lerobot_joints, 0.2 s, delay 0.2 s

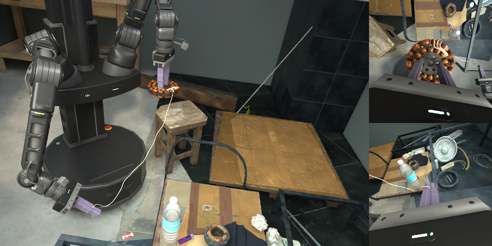R joints 8 80 -39 79 -75 -65 28, 607 -244 356, 51 61 -60, 76 -65 0, 0. L joints -23 7 -9 118 -22 61 58, 421 161 704, 1 0 -100, 54 -84 0, 42. Torso joints 381. Camera 1296 -472 1212, -63 56 -54, 62 78 9
{"right_j1.pos": 8.4, "right_j2.pos": 79.8, "right_j3.pos": -39.4, "right_j4.pos": 79.0, "right_j5.pos": -75.0, "right_j6.pos": -64.7, "right_j7.pos": 27.8, "right_grip.pos": 0, "left_j1.pos": -23.0, "left_j2.pos": 6.7, "left_j3.pos": -9.0, "left_j4.pos": 118.2, "left_j5.pos": -21.5, "left_j6.pos": 61.2, "left_j7.pos": 58.0, "left_grip.pos": 38, "t1.pos": 380.7}

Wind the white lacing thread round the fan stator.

{"right_j1.pos": 1.9, "right_j2.pos": 70.1, "right_j3.pos": -44.9, "right_j4.pos": 81.2, "right_j5.pos": -81.2, "right_j6.pos": -65.9, "right_j7.pos": 38.8, "right_grip.pos": 0, "left_j1.pos": -18.0, "left_j2.pos": 7.8, "left_j3.pos": -12.7, "left_j4.pos": 120.8, "left_j5.pos": -22.5, "left_j6.pos": 55.9, "left_j7.pos": 53.1, "left_grip.pos": 51, "t1.pos": 381.4}
